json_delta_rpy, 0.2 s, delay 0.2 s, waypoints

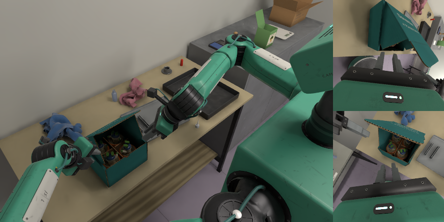R 472 114 279, 45 38 -81, 63 -78 -2, 18. L 549 282 228, 27 -59 -76, 0 -79 61, 24. Base. Camera 31 467 906, 52 -52 -68, -68 -74 4

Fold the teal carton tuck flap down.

{"right": {"position": {"x": -10.4, "y": 12.3, "z": 8.0}, "rotation": {"roll": -0.9, "pitch": -0.7, "yaw": 3.0}}, "left": {"position": {"x": 2.9, "y": -2.7, "z": 12.0}, "rotation": {"roll": -13.4, "pitch": 11.2, "yaw": -1.3}, "grip": 0.25}, "base": {"forward": -0.1, "left": 0.2, "turn_left": 0.0}}
